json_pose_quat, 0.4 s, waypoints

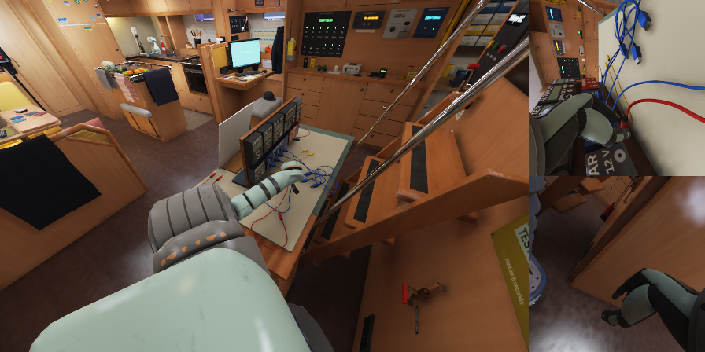R 132 -339 610, 0 0 -100, 99 17 0, 13, tips 13 22 105, 13 57 105, 6 37 62. L 379 599 912, -34 55 -76, -85 -52 0, 1, tips 15 -30 105, 14 -49 105, 6 -38 53. Base. Head 62 42. Camera 46 74 1488, 33 66 -68, 88 -47 -3
{"right": {"position": [0.132, -0.339, 0.610], "rotation": [0.001, 0.645, 0.764, -0.002], "gripper": 0.013, "thumb": [0.013, 0.022, 0.105], "index": [0.013, 0.057, 0.105], "middle": [0.006, 0.037, 0.062]}, "left": {"position": [0.379, 0.599, 0.912], "rotation": [0.168, -0.819, 0.458, 0.303], "gripper": 0.001, "thumb": [0.015, -0.030, 0.105], "index": [0.014, -0.049, 0.105], "middle": [0.006, -0.038, 0.053]}, "base": [0.000, 0.000, 0.000], "head": [1.084, 0.731]}

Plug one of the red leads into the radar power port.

{"right": {"thumb": [0.013, 0.021, 0.105], "index": [0.013, 0.057, 0.106]}, "left": {"position": [0.379, 0.600, 0.912], "rotation": [0.167, -0.819, 0.458, 0.302], "gripper": 0.000, "thumb": [0.016, -0.042, 0.100], "index": [0.016, -0.037, 0.101]}}
